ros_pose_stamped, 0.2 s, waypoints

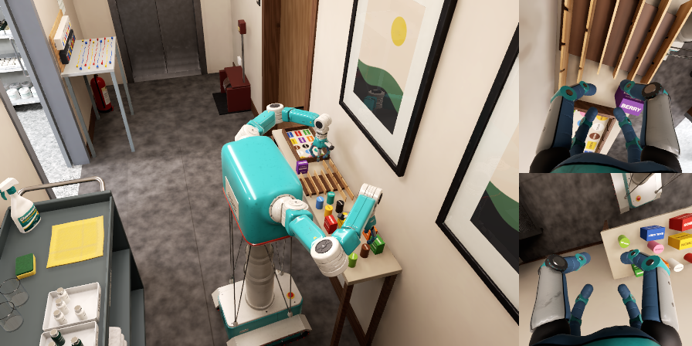R 263 -411 1130, 0 -1 -100, 91 41 0, 59, tips 0 -36 123, 36 0 123, 0 36 123, -36 0 123. L 437 251 990, 0 -1 -100, -56 -83 0, 48, tips 0 36 124, 26 0 124, 0 -26 124, -26 0 124. Base. Camera -431 -1201 2276, 26 72 -65, 94 -35 -1
right_pose: {position: {x: 0.2634, y: -0.4109, z: 1.1295}, orientation: {x: 0.543, y: 0.839, z: -0.001, w: 0.003}}
right_gripper: {position: 0.0595}
right_thumb: {thumb_x: 0.0000, thumb_y: -0.0364, thumb_z: 0.1229}
right_index: {index_x: 0.0364, index_y: 0.0000, index_z: 0.1230}
right_middle: {middle_x: 0.0000, middle_y: 0.0364, middle_z: 0.1230}
right_ring: {ring_x: -0.0364, ring_y: 0.0000, ring_z: 0.1230}
left_pose: {position: {x: 0.4368, y: 0.2507, z: 0.9900}, orientation: {x: 0.957, y: -0.292, z: 0.001, w: 0.003}}
left_gripper: {position: 0.0484}
left_thumb: {thumb_x: 0.0000, thumb_y: 0.0356, thumb_z: 0.1237}
left_index: {index_x: 0.0262, index_y: 0.0000, index_z: 0.1238}
left_middle: {middle_x: 0.0000, middle_y: -0.0262, middle_z: 0.1238}
left_ring: {ring_x: -0.0262, ring_y: 0.0000, ring_z: 0.1238}
base: {forward: 0.0000, left: 0.0000, turn_left: 0.000}

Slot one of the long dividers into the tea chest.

right_pose: {position: {x: 0.2631, y: -0.4108, z: 1.1296}, orientation: {x: 0.543, y: 0.839, z: -0.001, w: 0.003}}
right_gripper: {position: 0.0599}
right_thumb: {thumb_x: 0.0000, thumb_y: -0.0358, thumb_z: 0.1224}
right_index: {index_x: 0.0367, index_y: 0.0000, index_z: 0.1230}
right_middle: {middle_x: 0.0000, middle_y: 0.0367, middle_z: 0.1230}
right_ring: {ring_x: -0.0367, ring_y: 0.0000, ring_z: 0.1230}
left_pose: {position: {x: 0.4516, y: 0.2119, z: 0.9697}, orientation: {x: 0.940, y: -0.341, z: 0.003, w: 0.006}}
left_gripper: {position: 0.0295}
left_thumb: {thumb_x: 0.0000, thumb_y: 0.0226, thumb_z: 0.1227}
left_index: {index_x: 0.0192, index_y: 0.0000, index_z: 0.1228}
left_middle: {middle_x: 0.0000, middle_y: -0.0192, middle_z: 0.1228}
left_ring: {ring_x: -0.0192, ring_y: 0.0000, ring_z: 0.1228}
base: {forward: 0.0001, left: 0.0000, turn_left: 0.000}
